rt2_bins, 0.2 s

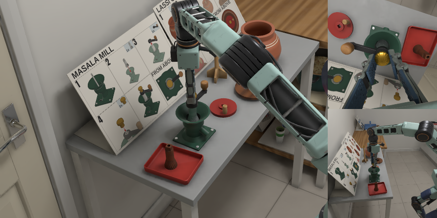R 630 -48 177, 0 0 -100, -71 70 0, 30. Camera -358 805 1202, 62 -46 -64, -65 -75 -9

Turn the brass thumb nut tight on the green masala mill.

0 128 128 128 129 128 127 179
